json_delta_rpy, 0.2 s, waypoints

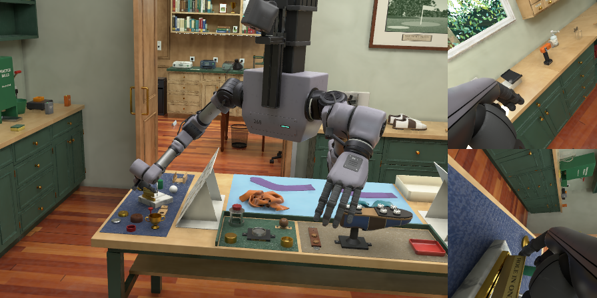R 71 -670 83, -66 15 -73, -17 -98 -4, 49, tips 15 6 125, 25 96 127, 5 45 63, -12 43 56, -28 40 51. L 675 481 497, 7 -18 -98, -99 -17 -4, 96, tips 15 12 123, 26 -105 124, 5 -106 125, -16 -106 122, -40 -102 103. Base. Camera 1605 830 906, -79 -55 -27, -58 82 3

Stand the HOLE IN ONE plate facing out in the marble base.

{"right": {"position": {"x": 0.0, "y": -0.9, "z": -0.8}, "rotation": {"roll": 0.3, "pitch": 1.1, "yaw": 0.0}, "grip": 0.36, "thumb": {"thumb_x": 1.8, "thumb_y": 15.3, "thumb_z": -0.2}, "index": {"index_x": -1.0, "index_y": -13.7, "index_z": 1.2}, "middle": {"middle_x": 0.0, "middle_y": -0.5, "middle_z": 0.3}, "ring": {"ring_x": 0.1, "ring_y": -0.3, "ring_z": -0.1}, "little": {"little_x": 0.2, "little_y": 0.1, "little_z": -0.1}}, "left": {"position": {"x": 0.2, "y": -0.3, "z": 0.0}}, "base": {"forward": -0.1, "left": -0.1, "turn_left": 0.0}}
